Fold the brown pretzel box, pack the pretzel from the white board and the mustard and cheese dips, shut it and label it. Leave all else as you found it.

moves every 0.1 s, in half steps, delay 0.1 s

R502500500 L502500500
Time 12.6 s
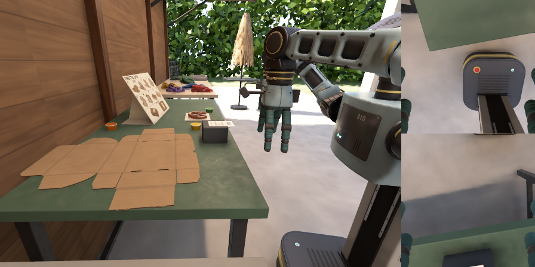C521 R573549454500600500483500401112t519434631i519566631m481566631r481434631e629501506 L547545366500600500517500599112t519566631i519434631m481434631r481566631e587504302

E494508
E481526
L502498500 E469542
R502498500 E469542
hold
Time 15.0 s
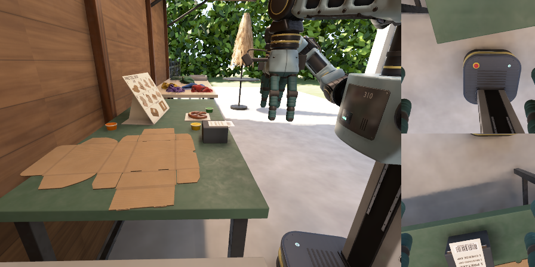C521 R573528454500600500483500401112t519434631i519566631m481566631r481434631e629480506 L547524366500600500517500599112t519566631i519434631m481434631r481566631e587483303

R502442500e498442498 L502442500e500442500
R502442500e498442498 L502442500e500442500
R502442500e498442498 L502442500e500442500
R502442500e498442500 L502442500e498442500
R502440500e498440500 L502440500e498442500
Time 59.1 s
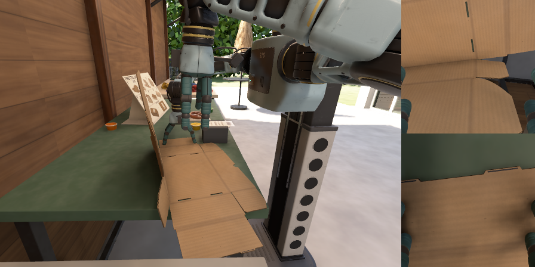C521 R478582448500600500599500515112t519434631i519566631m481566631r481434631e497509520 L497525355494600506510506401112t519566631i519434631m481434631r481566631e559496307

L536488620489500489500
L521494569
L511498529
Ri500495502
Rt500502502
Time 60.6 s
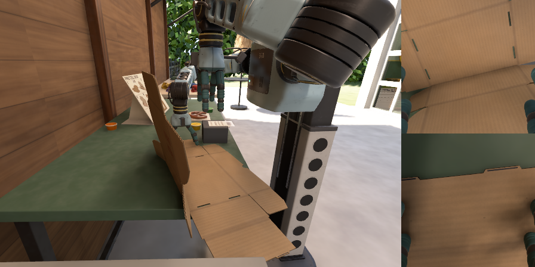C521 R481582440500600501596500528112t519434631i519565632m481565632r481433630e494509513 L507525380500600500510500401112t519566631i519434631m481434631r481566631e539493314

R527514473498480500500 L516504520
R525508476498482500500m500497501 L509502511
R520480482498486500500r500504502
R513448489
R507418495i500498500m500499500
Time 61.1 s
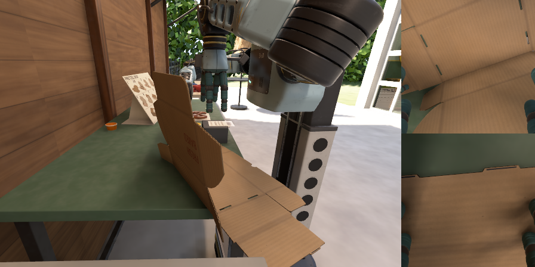C521 R485581435501600500592499539112t518435632i519563632m481563632r481434632e493509510 L509526383500600500510500401112t519566631i519434631m481434631r481566631e537493316

R504398500500500502500t501499500i500502499m500503499r500500499
R508392505500504500500t501498499i500504499r500498499
R513392513500512500500i500504499e500450516
R529404531500532500500m500502499e510452535
R547420551500552500500
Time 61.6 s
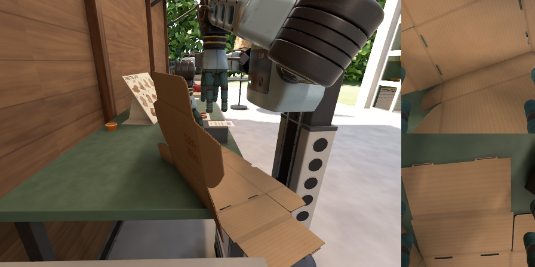C521 R487561436500600499593501537112t518435631i519566632m481565632r481435631e493501512 L509526383500600500510500401112t519566631i519434631m481434631r481566631e537493316

R563440567502570498500
R572452576502580498500
R576462580502584498500
R572466576500582498500
R554476558500560498500
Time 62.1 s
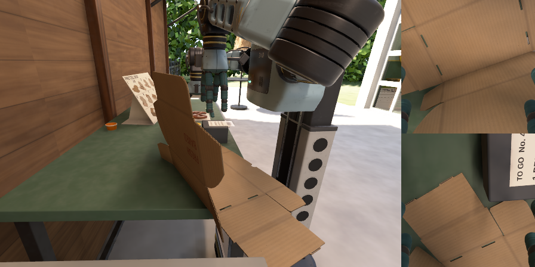C521 R499550449499600499599501490112t518434631i519566631m481566631r481434631e498495524 L509526383500600500510500401112t519566631i519434631m481434631r481566631e537493316

R533486534502536498500
hold
R506498505502506498500
hold
hold
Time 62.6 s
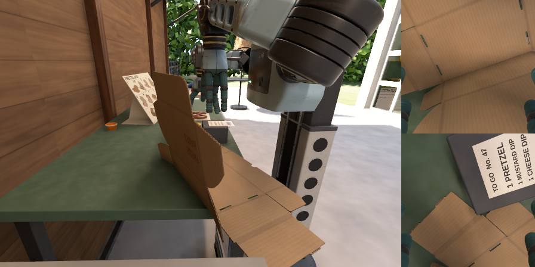C521 R504548454499600500595500469112t518434631i519566631m481566631r481434631e502494531 L509526383500600500510500401112t519566631i519434631m481434631r481566631e537493316

B500500501
B496500509
B490501523
B483501538
B477501552
B473501562
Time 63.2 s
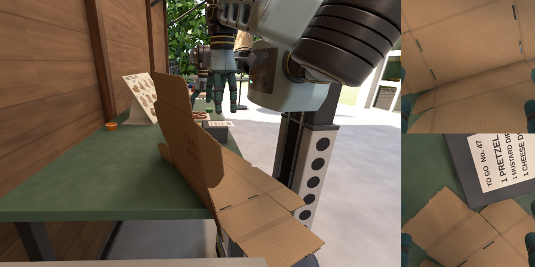C521 R506548450500600500597500475112t518434631i519566631m481566631r481434631e500494526 L516526379500600500517500401112t519566631i519434631m481434631r481566631e549493313

B470501568
B469501569
B471501566
B474501560
B479501550
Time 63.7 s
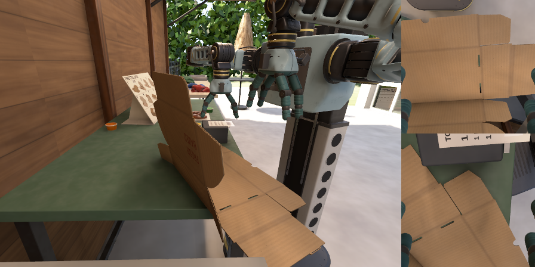C521 R521547433500600500600500500112t518434631i519566631m481566631r481434631e496494505 L548526366500600500540500408112t519566631i519434631m481434631r481566631e595493311

B485500535
B492500519
hold
hold
hold
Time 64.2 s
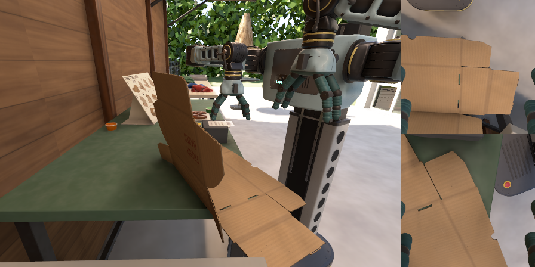C521 R529547427500600500599500511112t518434631i519566631m481566631r481434631e495494495 L563526364500600500550500414112t519566631i519434631m481434631r481566631e616493313

R503500502
hold
hold
hold
hold
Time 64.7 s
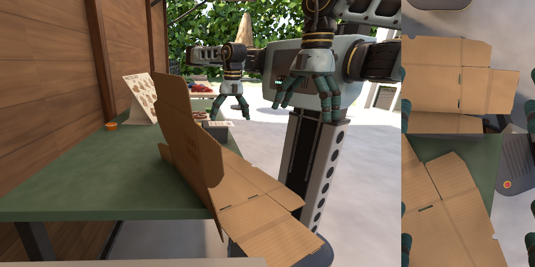C521 R529548427500600500599500511112t518434631i519566631m481566631r481434631e495494495 L563526364500600500550500414112t519566631i519434631m481434631r481566631e616493313

Rt500512500i500488500m500488500r500512500 L463522504t500487500i500512500m500512500r500488500
L423546508500502500500
Rt500511500m500488500 L392566511500504500500t500488500m500512500r500489500
Rt500511499i500491499m500489499r500510499 L377576512t500496500i500509499m500510500r500490499
Rt500511498i500490499m500489499r500510499 L373578512499504502500t500495500i500503499m500504500r500496499
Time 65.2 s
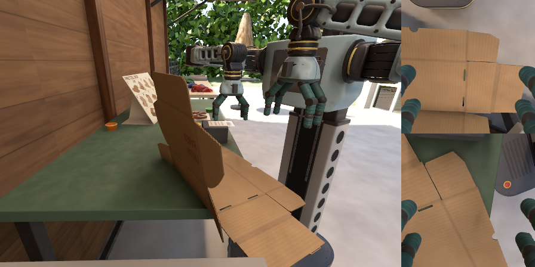C521 R529548427500600500599500511093t518446631i519555632m481555631r481445632e495494495 L554531364501600500550500413093t519553631i519445632m481445631r481555632e608495315

Rt500511494i500490498m500488494r500511497 L373578512498504503500i500504500m500504500r500496500
Rt500515485i500489491m500487487r500512489 L375578513498504503500t500497500i500503500m500504500r500497500
Rt500515484i500486486m500483483r500515485 L376580511498504503500t500491501i500515501m500515501r500485501e415528546
Rt500510492i500486490m500489493r500513491 L385584507t500497500i500504500m500504500r500495500e423528548
R506504497499498502500t500505499i500483495m500487496r500515496 L399590499500504504500t500501500i500499500m500498500r500501500e437532544
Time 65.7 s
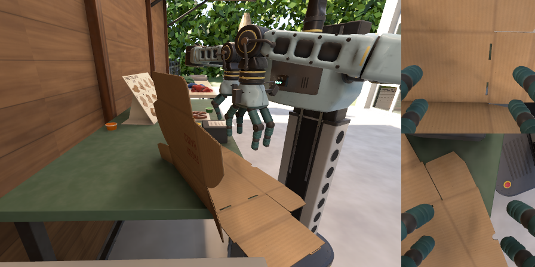C521 R529548427500600500599500511053t519468617i519538623m481534619r481464621e495494495 L526548366502600500547499412074t519546632i519455632m481456632r481544632e586502324

R529526478498490508500t500502497i500496494m500497495r500505494 L427598490500502504500e461534531
R554550455493478517500i500498494r500502494 L454606480
R574570437491470523500i500501494r500499494 L472608472
R585578427489466526500t500503498i500498498m500496497r500502498 L482604471
R588582424488464528500t500499500i500499498m500500499r500500499 L490590478
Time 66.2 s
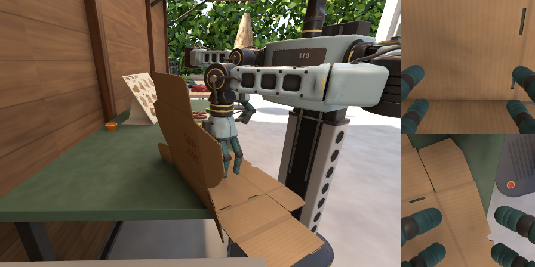C521 R536556420491600497597509522041t519472613i519529615m481528613r481471614e494497478 L513568364501600500546500411081t519548631i519452632m481452632r481548631e581510328

R587584426487464527500t500499500r500500499 L493576484
R582584427486464529500 L496564491
R572586433486468529500 L500554496
R550584441484474532500 L510536499499498502500
R531584451484482532500 L520520502499494502500
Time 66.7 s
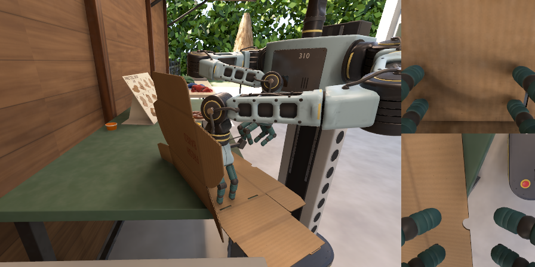C521 R549571406476596488587527540041t519471613i519528613m481528612r481472613e501503454 L512581361501600500546500411081t519548631i519451632m481452632r481548631e581515330

R511582458483486534500 L530518504500492500500
R502578464484490532500 L537518503500492500500r500501500
R499556474487492522500 L537518503501492498500i500501500m500501500
L535518504501492498500
L526518503m500502500
